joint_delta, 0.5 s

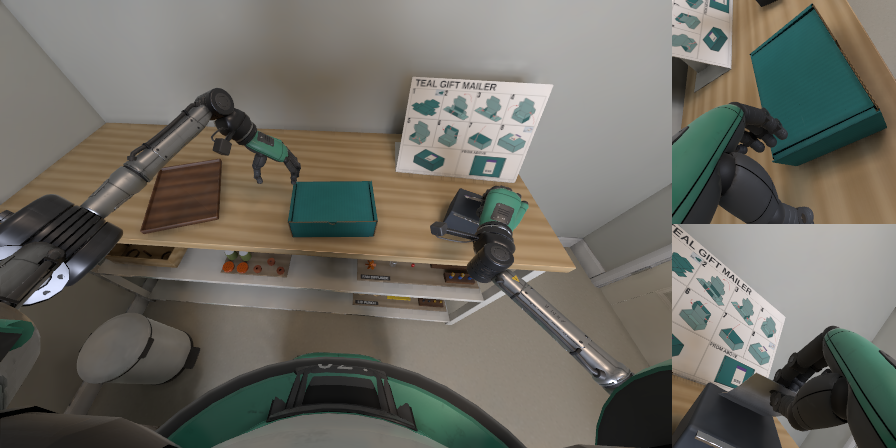R joints -8 45 -18 118 -50 -60 91, 499 -357 141, 68 -36 -65, 56 -31 76, 0, tips 15 41 123, 21 51 125, 4 54 125, -12 46 120, -27 49 110. L joints 59 36 -49 71 82 -79 -57, 566 190 134, 2 12 -99, -20 97 11, 74, tips 15 -2 124, 21 -92 125, 4 -91 125, -13 -92 122, -28 -93 108. Torso joints 313. Base. Head 2 50. Camera 102 3 561, 60 3 -80, 4 -100 0

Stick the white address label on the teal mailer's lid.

R515536545573600469419500t501510496i499490496m500497499r500500500l500500500 L500500500500500500500499t500500500i501500501m500500500r500500500 B500500500
